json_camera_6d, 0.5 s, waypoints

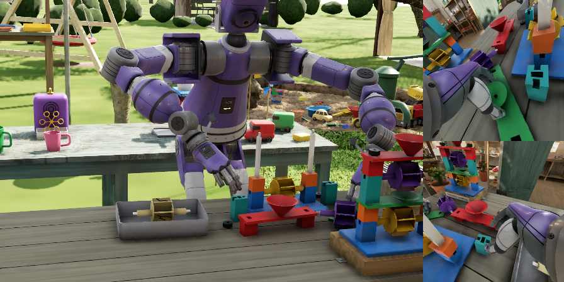R 56 123 1717, 43 81 41, 38 25 -89, 44, tips 15 17 125, 24 76 125, 6 76 125, -10 40 66. L 434 192 1842, -14 94 30, 46 -21 86, 72, tips 15 -3 124, 24 -89 125, 6 -90 125, -10 -40 66. Base. Camera 665, 4 -97 -25
{"right": {"position": [0.056, 0.123, 1.717], "rotation": [0.819, -0.537, 0.203, 0.382, 0.245, -0.891], "gripper": 0.044, "thumb": [0.015, 0.017, 0.125], "index": [0.024, 0.076, 0.125], "middle": [0.006, 0.076, 0.125], "ring": [-0.010, 0.040, 0.066]}, "left": {"position": [0.434, 0.192, 1.842], "rotation": [-0.875, -0.256, 0.410, 0.464, -0.208, 0.861], "gripper": 0.072, "thumb": [0.015, -0.003, 0.124], "index": [0.024, -0.089, 0.125], "middle": [0.006, -0.090, 0.125], "ring": [-0.010, -0.040, 0.066]}, "base": [0.000, 0.000, 0.000]}

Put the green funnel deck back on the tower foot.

{"right": {"position": [0.056, 0.123, 1.717], "rotation": [0.818, -0.537, 0.203, 0.382, 0.245, -0.891], "gripper": 0.044, "thumb": [0.015, 0.017, 0.125], "index": [0.024, 0.077, 0.125], "middle": [0.006, 0.077, 0.125], "ring": [-0.010, 0.041, 0.066]}, "left": {"position": [0.434, 0.192, 1.842], "rotation": [-0.876, -0.256, 0.409, 0.463, -0.208, 0.861], "gripper": 0.061, "thumb": [0.015, -0.007, 0.124], "index": [0.023, -0.085, 0.125], "middle": [0.006, -0.085, 0.125], "ring": [-0.010, -0.040, 0.065]}, "base": [0.000, 0.000, 0.000]}
